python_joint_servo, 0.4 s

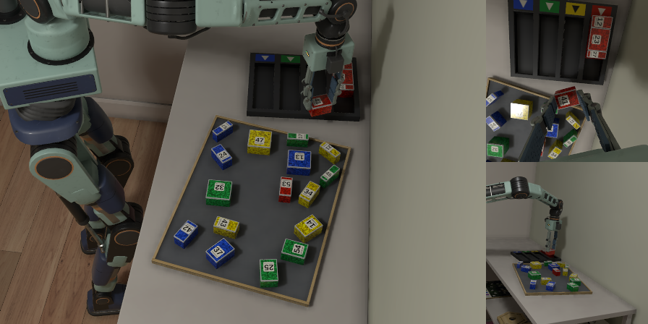R joints -126 -69 -115 75 -62 74 -81, 590 -220 105, -1 0 -100, 100 5 -1, 49. Torso joints 424. Base. Camera 113 -1249 1288, 17 59 -79, 97 -25 2
arm.servo_j([-2.191, -1.196, -2.001, 1.310, -1.078, 1.293, -1.418])
arm.gripper.move(0.049)
torso.move(0.424)
base.move(0.000, 0.000, 0.000)

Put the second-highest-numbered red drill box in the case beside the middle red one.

arm.servo_j([-2.446, -1.282, -2.055, 0.989, -1.058, 1.355, -1.162])
arm.gripper.move(0.043)
